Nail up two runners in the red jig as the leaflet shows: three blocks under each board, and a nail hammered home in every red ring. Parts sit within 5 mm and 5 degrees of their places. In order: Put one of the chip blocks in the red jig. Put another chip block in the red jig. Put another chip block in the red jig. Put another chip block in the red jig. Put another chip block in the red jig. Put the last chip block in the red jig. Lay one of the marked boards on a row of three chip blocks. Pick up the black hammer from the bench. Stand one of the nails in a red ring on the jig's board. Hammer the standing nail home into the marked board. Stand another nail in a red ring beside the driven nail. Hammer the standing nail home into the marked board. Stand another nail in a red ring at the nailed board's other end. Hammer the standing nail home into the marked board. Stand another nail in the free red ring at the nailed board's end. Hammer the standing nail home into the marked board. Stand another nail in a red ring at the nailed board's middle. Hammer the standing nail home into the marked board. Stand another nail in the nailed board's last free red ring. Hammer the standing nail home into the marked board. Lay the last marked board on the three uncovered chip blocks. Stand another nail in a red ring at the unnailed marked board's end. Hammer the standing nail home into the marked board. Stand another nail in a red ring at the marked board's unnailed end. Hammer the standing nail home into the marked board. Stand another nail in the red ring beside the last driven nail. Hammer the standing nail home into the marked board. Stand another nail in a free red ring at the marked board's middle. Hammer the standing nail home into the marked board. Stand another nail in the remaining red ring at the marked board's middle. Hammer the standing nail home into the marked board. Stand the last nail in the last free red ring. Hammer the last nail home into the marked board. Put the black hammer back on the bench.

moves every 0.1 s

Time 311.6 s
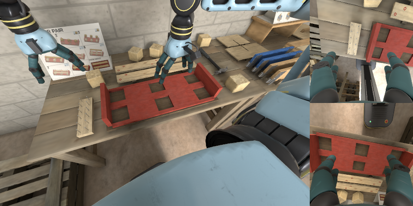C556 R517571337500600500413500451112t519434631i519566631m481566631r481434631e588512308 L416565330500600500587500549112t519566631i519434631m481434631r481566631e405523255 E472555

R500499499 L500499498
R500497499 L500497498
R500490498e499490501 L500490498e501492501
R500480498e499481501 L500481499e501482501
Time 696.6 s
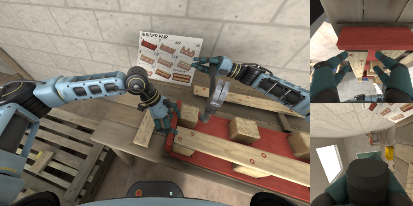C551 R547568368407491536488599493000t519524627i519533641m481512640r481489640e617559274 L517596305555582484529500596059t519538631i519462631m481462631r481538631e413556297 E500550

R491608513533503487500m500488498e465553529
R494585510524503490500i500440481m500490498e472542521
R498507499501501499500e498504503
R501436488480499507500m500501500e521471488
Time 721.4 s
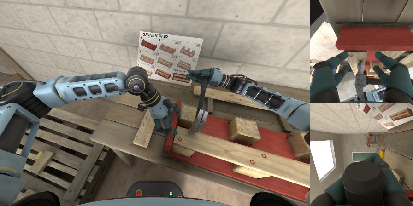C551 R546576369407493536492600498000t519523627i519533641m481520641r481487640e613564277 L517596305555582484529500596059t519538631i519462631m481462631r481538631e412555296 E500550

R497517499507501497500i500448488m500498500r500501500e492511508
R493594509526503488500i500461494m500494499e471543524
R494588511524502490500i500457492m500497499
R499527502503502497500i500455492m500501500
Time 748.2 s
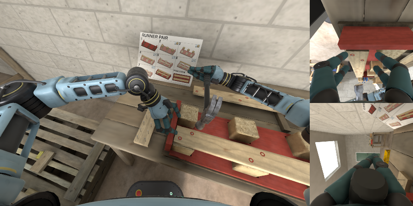C551 R547585373407488535490599510000t519522627i519531641m481511640r481490640e611562282 L517597306555582484529499596059t519538631i519462631m481462631r481538631e413556298 E500550

R494571509520502491500e470537521
R499484497495501501500m500499500e508492497
R504405485471498511500r500499500e535453477
R506394483468498513500e535450475
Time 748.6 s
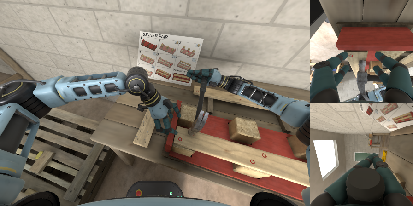C551 R546584372407488535490599507000t519522628i519531641m481513640r481489640e610564281 L517596305555582484529500596059t519538631i519462631m481462631r481538631e412555296 E500550

R501479494494500502500r500501500e506491496
R495577509521502490500i500457491m500494499e469538524
R493603513529503487500i500455489m500496499e459552531
R494563508i500451488e473533519
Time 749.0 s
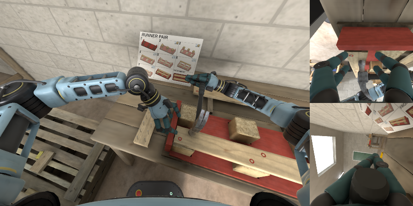C551 R546594374407487534493598518000t519524627i519534641m481512640r481489640e606568284 L517597305555582484529500596059t519538631i519462631m481462631r481538631e412556296 E500550

R499474495492501502500i500449487m500497499r500499500e512487494
R504397484469498511500i500445485m500499500r500502499e538451474
R505398484471498512500i500443484e534453474
R500489496497500501500i500441482m500498500e502497500
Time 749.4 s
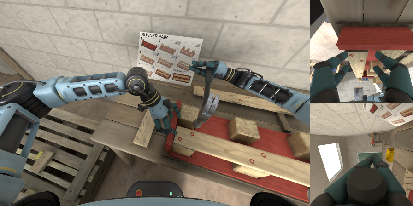C551 R547570371408487536484599494000t519523627i519532641m481515640r481490639e613559279 L517596305555582484529500596059t519538631i519462631m481462631r481538631e412556297 E500550

R494584510523502489500i500453489m500492499e466542528
R493602514529503487500i500450488m500495499e459551531
R495557507516502493500i500448486m500497499e476530515
R500468494490500504500i500445485e514484491
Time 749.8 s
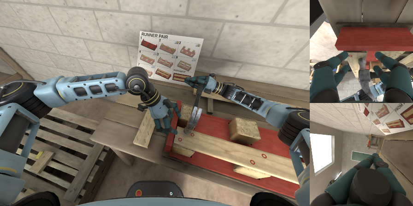C551 R546596374407488535494598518000t519523627i519533641m481509639r481489639e604570284 L517597305555582484529500596059t519538631i519462631m481462631r481538631e413555295 E500550

R505395483468498513500i500442483m500501500r500499501e538449474
R505400484470498512500r500500501e533453475
R500491496497500501500i500442482m500498500e501497501
R494586511523502489500e465543529
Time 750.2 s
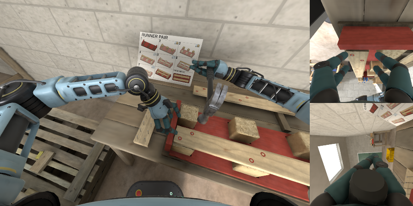C551 R547575372408488536487599500000t519522627i519532641m481513640r481489640e614558280 L517596306555582484529499596059t519538631i519462631m481462631r481538631e413556298 E500550

R492602514529502487500i500441481m500496499e458551532
R495560507516502492500r500499500e474531518
R501499496490501497500r500499500e508492495
R508464488471500499500m500500501e526466485
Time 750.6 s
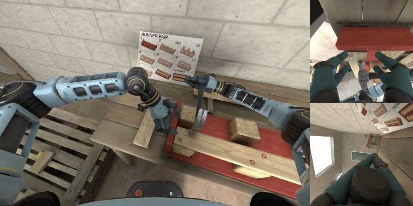C551 R547594373407492535495599509000t519522627i519532641m481509639r481487640e605569284 L517597305555582484529500596059t519538631i519462631m481462631r481538631e413555296 E500550

R509461489471501500500r500501500e525466486
R505476494482501500500m500499500r500502499e513479491
Rm500494499e503493498
Ri500442481m500491498
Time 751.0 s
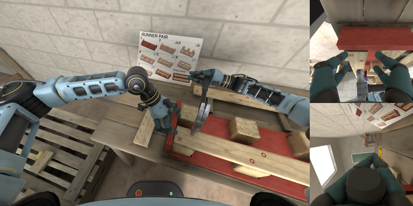C551 R549586372407499537496600491000t519522627i519531641m481518641r481490639e612560280 L517596305555582484529500596059t519538631i519462631m481462631r481538631e412555296 E500550

Ri500441481m500492499
Ri500442481m500493499 Lt500505500i500495500m500495500r500505500
Ri500441481m500493499 L497498496500499502500t500512500i500488500m500488500r500512500
R499498498i500442481m500489498 L493497495501497504500
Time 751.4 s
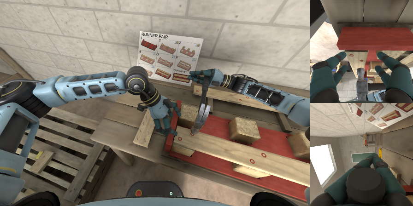C551 R549586372407498536496600493000t519522627i519531641m481517641r481490639e611560280 L517596305554583484528500596074t519546631i519456631m481455631r481545631e412555296 E500550

Ri500441481m500489498 L488496493501494509500i500492500r500508500
Ri500442481m500486497 L484495491502491514500
Ri500441481m500486497 L481493488502489517500
R499497498i500442481 L480493488502489519500
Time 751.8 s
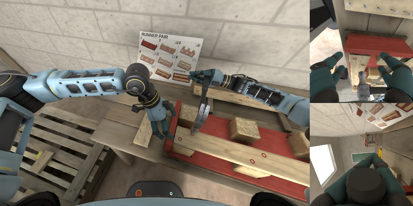C551 R549586372407498536495600493000t519522627i519531641m481512640r481490639e611561280 L511594302541591491517502599083t519550631i519451631m481451631r481550631e412549296 E500550

R497491497493499501500i500441481 L479493488502489519500
R494483496491499501500i500442481m500489498 L479493488502489519500
R490468493487498503500i500441481m500488497 L479493487502488519500
R487455489483497505500i500442481 L480493487502488519500
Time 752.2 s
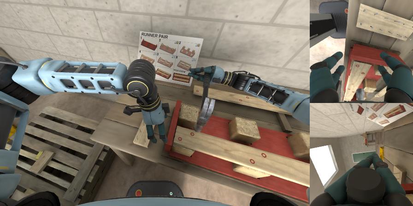C551 R547579371406499535494599487000t519522627i519531641m481511640r481490639e613558279 L504592298521598497502502600083t519550631i519450631m481451631r481550631e415541297 E500550

R485444487480496506500i500441481e506474495 L480493487502488519500e511486503
R484444487480495506500i500442481m500489497e504474496 L480493488502489519500e517477501
R488458490484496505500i500441481m500490498e501481499 L485495491501492514500
R493478494i500442481e500491501
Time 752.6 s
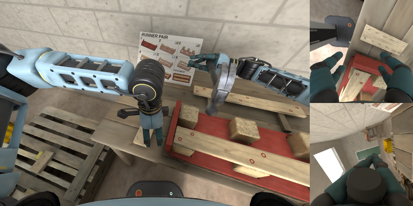C551 R542563367405498531489595471000t519522627i519531641m481509639r481490639e615551277 L498591295502600501490500600083t519550631i519450631m481451631r481550631e420534298 E500550

Ri500441481e498496502
Ri500442481
Ri500441481m500489497
Ri500442481 L499499498
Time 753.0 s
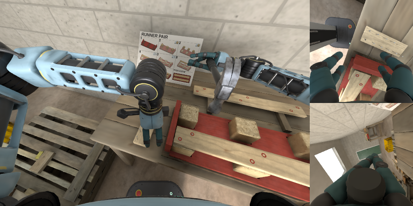C551 R542562367405498530489595470000t519522627i519531641m481510640r481490639e615550277 L497590295501600500490500599083t519550631i519450631m481451631r481550631e421533297 E500550

Ri500441481
R499498498494500499500i500442481
Ri500441481m500490498
Ri500442481 L499500498
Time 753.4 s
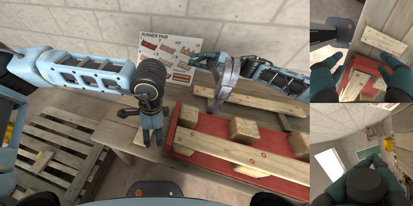C551 R542562367405499530489595470000t519522627i519531641m481510639r481490639e615550277 L498590295501600500490500599083t519550631i519450631m481451631r481550631e421533297 E500550

Ri500441481m500491498
Ri500442481
Ri500441481
Ri500442481m500487497
Ri500441481
Ri500442481 B500498499
Ri500441481 B500492495
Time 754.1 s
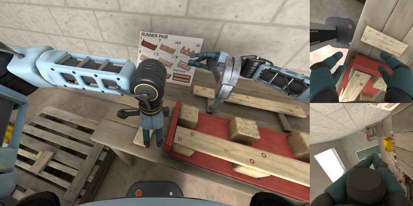C551 R542562367405499530489595470000t519522627i519531641m481511640r481490639e615550277 L498591295501600500490500599083t519550631i519450631m481451631r481550631e421533297 E500550

Ri500442481m500490498 B499483489
Ri500441481 B498474482
Ri500442481m500489497 B498465476
Ri500441481 B497456471
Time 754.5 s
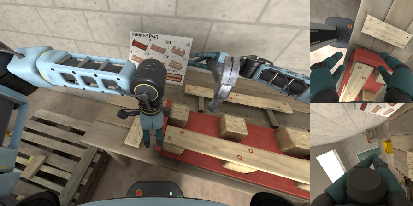C551 R542562367405499531489595470000t519522627i519531641m481513640r481490639e616550277 L498591295501600500490500599083t519550631i519450631m481451631r481550631e422533297 E500550

Ri500442481 B497449467
Ri500441481m500489497 B496444463
R500498498i500442481 B496440460
Ri500441481m500490497 L500500498 B495437458
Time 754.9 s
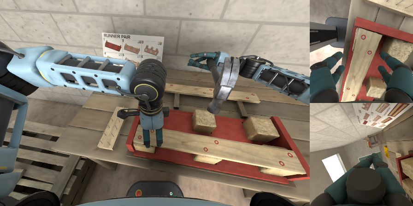C551 R542562367405499531489595470000t519522627i519531641m481508639r481490639e616550276 L498591294501600500490500599083t519550631i519450631m481451631r481550631e421533297 E500550

Ri500442481m500490497 B495435457
Ri500441481m500490497 B495435457
Ri500442481m500490497 B495437459
Ri500441481m500491498 B495440461
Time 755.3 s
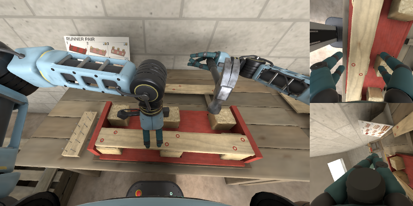C551 R542562367405499530489595470000t519522627i519531641m481506638r481490639e615550277 L498591294500600500490500599083t519550631i519450631m481451631r481550631e420533297 E500550

Ri500442481 B496445464
Ri500441481 B496451467
Ri500442481m500491498 B497458472
Ri500441481m500492498 B498466477
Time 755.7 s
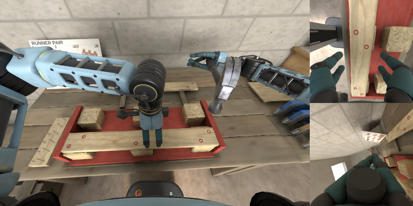C551 R541562367405499530489595470000t519522627i519531641m481508639r481490639e614550277 L497591295500600500490500599083t519550631i519450631m481451631r481550631e420533297 E500550

Ri500442481m500493499 B499475483
Rm500493499 B499485490
hold
Ri500441481
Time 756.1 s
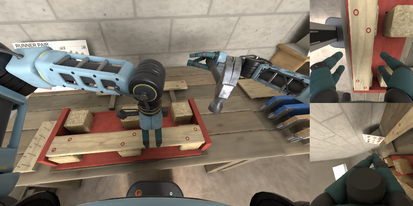C551 R541562367405499530489595470000t519522627i519531641m481514640r481490639e614550277 L497591295500600500490500599083t519550631i519450631m481451631r481550631e419533297 E500550

Ri500442481
Rm500487497
hold
Rm500487497
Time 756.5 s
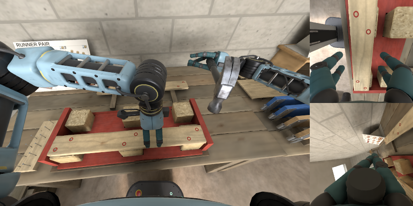C551 R542562367405499530489595470000t519522627i519531641m481512640r481490639e615550277 L498591295501600500490500599083t519550631i519450631m481451631r481550631e421533298 E500550

hold
hold
hold
hold
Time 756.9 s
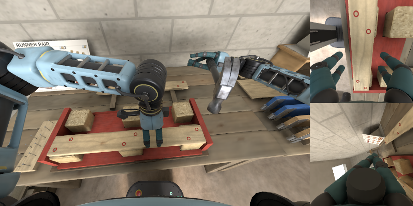C551 R542562367405499530489595470000t519522627i519531641m481511640r481490639e615550277 L498591295501600500490500599083t519550631i519450631m481451631r481550631e421533297 E500550

hold
L498513499
Rm500489497 L497525500
L497533500500500501500
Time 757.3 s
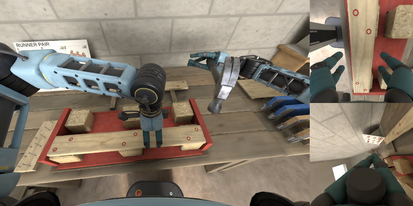C551 R542562367405499530489595470000t519522627i519531641m481510640r481490639e615550277 L497594295500600500490500599083t519550631i519450631m481450631r481550631e421535298 E500550

L498533500
L499531499
Rm500490498 L499528498
L499519498
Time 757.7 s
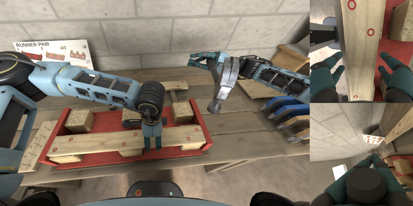C551 R542562367405499530489595470000t519522627i519531641m481508639r481490639e615550277 L497605295499600500490500599083t519550631i519450631m481450631r481550631e422540299 E500550

Rm500491498
Rm500492498
Rm500491498 Lt500494500i500505500m500505500r500495500
hold
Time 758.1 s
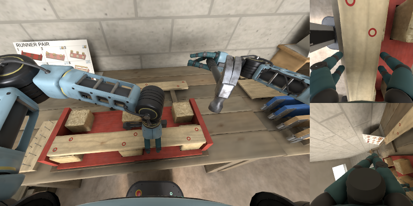C551 R542562367405499530489595470000t519522627i519531641m481513640r481490639e615550277 L497608295500600500490500599081t519549631i519451631m481451631r481549631e422541300 E500550

Lt500494500i500505500m500505500r500494500
Lt500499500i500505500m500505500r500495500
Li500505500m500505500r500495500
Lt500499500i500501500m500501500r500499500
Lt500494500i500506500m500507500r500492500
Rm500489497 Lt500489500i500513500m500513500r500485500
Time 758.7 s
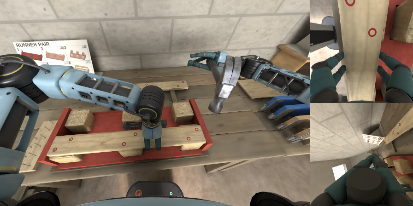C551 R542562367405499530489595470000t519522627i519531641m481514640r481490639e615550277 L497608295500600500490500599072t519545631i519456631m481456631r481544631e422541299 E500550

Lt500487500i500518499m500518499r500480499
Rm500489497 Li500518499m500518499
Rm500487496
Rm500489497 Lm500518499
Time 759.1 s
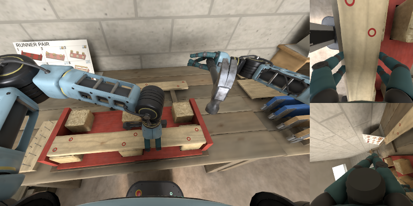C551 R542562367405499530489595470000t519522627i519531641m481509639r481490639e615550277 L497608295500600500490500599070t519543631i519457631m481457631r481543631e422541299 E500550

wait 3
L499500499
L499500500
Rm500493499 L499500501
L499500502500499499500
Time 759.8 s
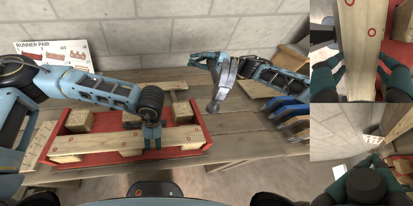C551 R542562367405499530489595470000t519522627i519531641m481508639r481490639e615550277 L497608295500600500490500599070t519543631i519457631m481457631r481543631e422541300 E500550

L498499502
Rm500490498
Lt500491499i500514499m500514499r500487499
Rm500488497 Lt500497500i500505500m500505500r500496500
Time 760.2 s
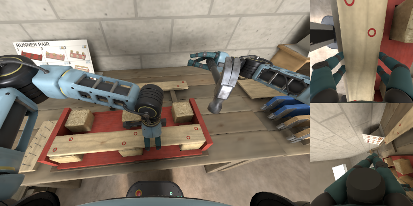C551 R542562367405499530489595470000t519522627i519531641m481512640r481490639e615550277 L497608296500600500489500599070t519543631i519457631m481457631r481543631e421541299 E500550

L499500499t500501500i500499500m500499500r500501500
Lt500503500i500497500m500497500r500503500
Lt500505500i500495500m500495500r500505500
Lt500507500i500494500m500494500r500507500
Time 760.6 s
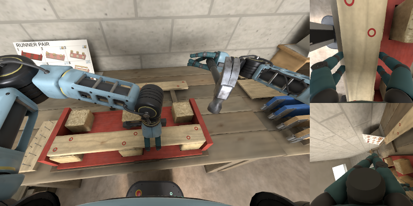C551 R542562367405499530489595470000t519522627i519531641m481509639r481490639e615550277 L497608296500600500489500599076t519546631i519453631m481453631r481545631e421541299 E500550

L499499499t500505500i500496500m500496500r500505500
Rm500491498 Lt500502500
L499497499
Rm500491498 L499485499
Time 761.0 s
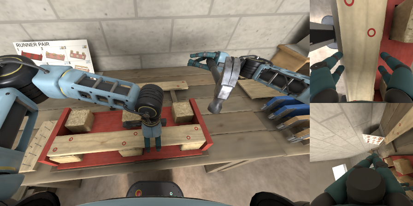C551 R542562367405499530489595470000t519522627i519531641m481511640r481490639e615550277 L497608296500600500489500599084t519550631i519450631m481450631r481550631e421541299 E500550

L499471499
L499461499
L499460498
L499472498
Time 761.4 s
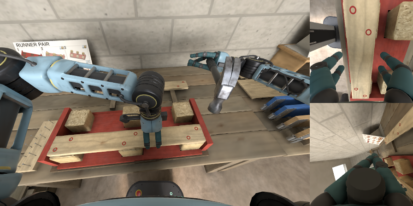C551 R542562367405499530489595470000t519522627i519531641m481512640r481490639e615550277 L497597296501600500489500599084t519550631i519450631m481450631r481550631e420536298 E500550

hold
L499496499
hold
hold
